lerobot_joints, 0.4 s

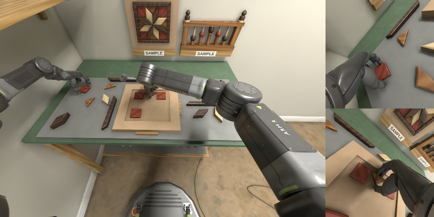R joints 82 2 -85 72 42 -78 73, 586 77 48, 0 -1 -100, 100 0 0, 31, tips 15 23 124, 24 69 125, 7 69 125, -10 41 61, -22 40 55. L joints 87 51 -95 45 114 -46 -34, 641 472 31, 0 0 -100, -95 31 0, 56, tips 15 -11 124, 24 -82 126, 7 -82 125, -10 -40 66, -21 -39 60. Torso joints 255. Base. Head 1 47. Camera 109 4 518, 62 1 -78, 1 -100 0
{"right_j1.pos": 82.3, "right_j2.pos": 2.0, "right_j3.pos": -85.1, "right_j4.pos": 71.6, "right_j5.pos": 42.1, "right_j6.pos": -78.2, "right_j7.pos": 72.8, "right_grip.pos": 33, "right_thumb_x.pos": 15.4, "right_thumb_y.pos": 23.1, "right_thumb_z.pos": 124.4, "right_index_x.pos": 24.2, "right_index_y.pos": 69.3, "right_index_z.pos": 125.3, "right_middle_x.pos": 6.7, "right_middle_y.pos": 69.5, "right_middle_z.pos": 125.1, "right_ring_x.pos": -10.3, "right_ring_y.pos": 41.2, "right_ring_z.pos": 60.9, "right_little_x.pos": -21.6, "right_little_y.pos": 40.0, "right_little_z.pos": 55.5, "left_j1.pos": 87.0, "left_j2.pos": 51.0, "left_j3.pos": -95.0, "left_j4.pos": 45.2, "left_j5.pos": 114.1, "left_j6.pos": -46.4, "left_j7.pos": -33.5, "left_grip.pos": 59, "left_thumb_x.pos": 14.6, "left_thumb_y.pos": -11.0, "left_thumb_z.pos": 124.3, "left_index_x.pos": 23.6, "left_index_y.pos": -82.4, "left_index_z.pos": 125.7, "left_middle_x.pos": 6.5, "left_middle_y.pos": -82.2, "left_middle_z.pos": 125.3, "left_ring_x.pos": -9.8, "left_ring_y.pos": -39.9, "left_ring_z.pos": 65.7, "left_little_x.pos": -21.1, "left_little_y.pos": -39.3, "left_little_z.pos": 59.6, "t1.pos": 255.2, "forward.pos": 0.0, "left.pos": 0.0, "turn_left.pos": 0.0, "pan.pos": 0.8, "tilt.pos": 47.2}

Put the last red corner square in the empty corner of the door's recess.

{"right_j1.pos": 82.3, "right_j2.pos": 2.0, "right_j3.pos": -85.1, "right_j4.pos": 71.6, "right_j5.pos": 42.1, "right_j6.pos": -78.2, "right_j7.pos": 72.8, "right_grip.pos": 30, "right_thumb_x.pos": 16.4, "right_thumb_y.pos": 23.1, "right_thumb_z.pos": 124.4, "right_index_x.pos": 24.2, "right_index_y.pos": 68.3, "right_index_z.pos": 125.3, "right_middle_x.pos": 6.7, "right_middle_y.pos": 68.5, "right_middle_z.pos": 125.1, "right_ring_x.pos": -10.5, "right_ring_y.pos": 41.4, "right_ring_z.pos": 60.7, "right_little_x.pos": -21.2, "right_little_y.pos": 40.0, "right_little_z.pos": 55.5, "left_j1.pos": 87.0, "left_j2.pos": 51.0, "left_j3.pos": -95.0, "left_j4.pos": 45.2, "left_j5.pos": 114.1, "left_j6.pos": -46.4, "left_j7.pos": -33.5, "left_grip.pos": 48, "left_thumb_x.pos": 14.6, "left_thumb_y.pos": -16.0, "left_thumb_z.pos": 124.3, "left_index_x.pos": 23.6, "left_index_y.pos": -77.4, "left_index_z.pos": 125.7, "left_middle_x.pos": 6.5, "left_middle_y.pos": -77.2, "left_middle_z.pos": 125.3, "left_ring_x.pos": -9.8, "left_ring_y.pos": -39.8, "left_ring_z.pos": 65.6, "left_little_x.pos": -21.6, "left_little_y.pos": -39.5, "left_little_z.pos": 59.1, "t1.pos": 255.3, "forward.pos": -0.1, "left.pos": 0.0, "turn_left.pos": 0.0, "pan.pos": 0.8, "tilt.pos": 47.2}
